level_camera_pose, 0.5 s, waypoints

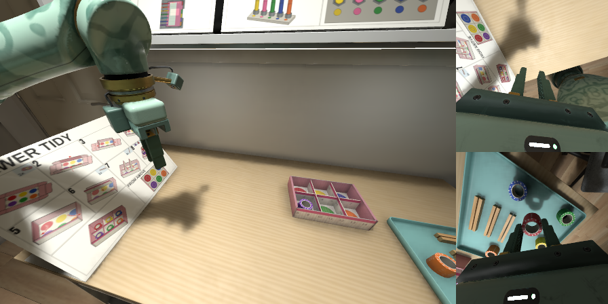R 684 345 57, 1 100 1, 51 1 -86, 38. L -147 181 251, 1 100 1, 69 0 -72, 24. Base. Camera 1237, 0 55 83, 100 0 0
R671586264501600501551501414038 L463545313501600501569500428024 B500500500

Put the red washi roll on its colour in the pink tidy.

R633585294501600501551500414028
